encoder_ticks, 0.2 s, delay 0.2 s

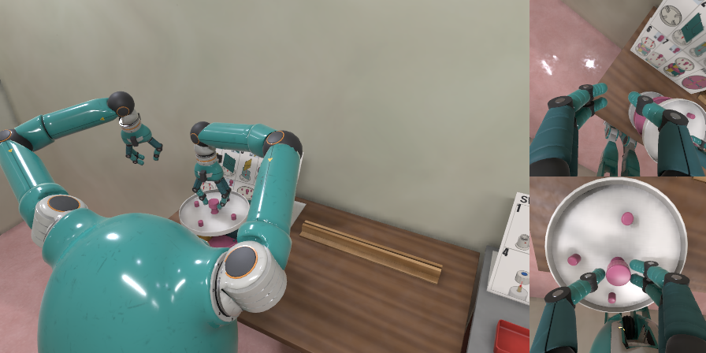R joints 117 20 -91 76 112 -80 160, 437 92 1001, -1 -3 -100, 10 -99 3, 34, tips 0 -26 145, 12 25 147, -12 25 147. L joints 83 89 -52 114 -90 90 -16, 465 338 1096, 33 7 -94, 43 -90 9, 29, tips 0 24 146, 12 -22 146, -12 -22 147. Torso joints 478. Base. Camera -431 -471 1753, 77 34 -55, 39 -92 -3
3383,2278,1010,2910,3322,1143,3868,34,0,-26,145,12,25,147,-12,25,147,2989,3055,1457,3349,1020,3072,1862,29,0,24,146,12,-22,146,-12,-22,147,478,0,0,2048

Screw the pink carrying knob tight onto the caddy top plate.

3351,2277,1059,2908,3280,1106,3348,36,0,-27,145,12,26,147,-12,25,147,2989,3056,1457,3350,1021,3072,1862,29,0,24,146,12,-22,147,-12,-23,147,478,0,0,2048
